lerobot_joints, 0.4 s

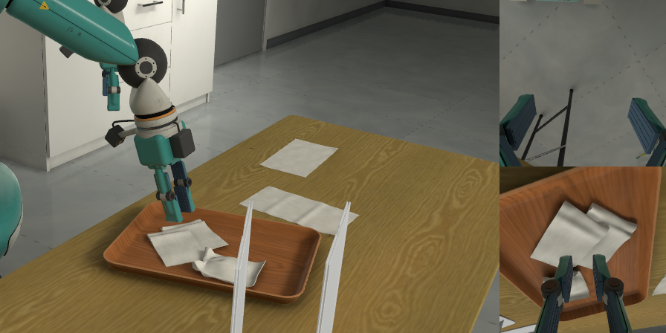R joints 14 10 108 -29 44 46, 470 -375 798, 25 -9 -96, 69 72 11, 22. L joints -17 17 112 -22 59 30, 419 150 800, 0 0 -100, 0 100 0, 96. Torso joints 328. Camera 267 -1329 1280, 29 88 -38, 96 -28 7
{"right_j1.pos": 14.1, "right_j2.pos": 10.2, "right_j3.pos": 108.1, "right_j4.pos": -29.1, "right_j5.pos": 44.2, "right_j6.pos": 46.0, "right_grip.pos": 23, "left_j1.pos": -16.7, "left_j2.pos": 16.8, "left_j3.pos": 112.0, "left_j4.pos": -22.4, "left_j5.pos": 59.2, "left_j6.pos": 29.7, "left_grip.pos": 100, "t1.pos": 328.1}

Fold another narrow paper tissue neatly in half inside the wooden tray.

{"right_j1.pos": 13.8, "right_j2.pos": 12.2, "right_j3.pos": 104.7, "right_j4.pos": -24.2, "right_j5.pos": 49.7, "right_j6.pos": 25.5, "right_grip.pos": 23, "left_j1.pos": -16.7, "left_j2.pos": 16.8, "left_j3.pos": 112.0, "left_j4.pos": -22.4, "left_j5.pos": 59.2, "left_j6.pos": 29.7, "left_grip.pos": 100, "t1.pos": 328.1}
